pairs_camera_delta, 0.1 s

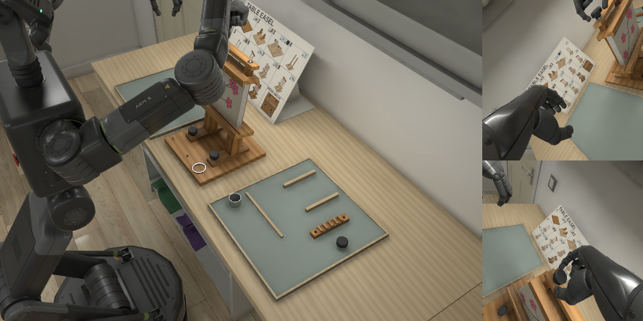R -46 -379 1313, -13 73 67, 44 -56 70, 21, tips 11 23 124, 20 72 125, 7 45 70, -10 42 61, -22 41 57. L -256 -508 1511, 0 71 70, -100 2 -2, 37, tips 15 -21 124, 21 -73 125, 4 -73 125, -12 -73 122, -27 -75 109. Base. Camera 1887, 0 -71 -70

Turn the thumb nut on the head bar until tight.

R: position x=+0 y=+0 z=+0 grip=-12 thumb thumb_x=-14 thumb_y=+9 thumb_z=+0 index index_x=+14 index_y=-9 index_z=+0 middle middle_x=+0 middle_y=+0 middle_z=-1 little little_x=+0 little_y=+0 little_z=+0 | L: position x=+0 y=+0 z=+0 grip=+1 thumb thumb_x=+0 thumb_y=+0 thumb_z=+0 index index_x=+0 index_y=+1 index_z=+0 middle middle_x=+0 middle_y=+0 middle_z=+0 ring ring_x=+0 ring_y=+0 ring_z=+0 little little_x=+0 little_y=+0 little_z=+0 | base forward=+0 left=+0 turn_left=+0.0
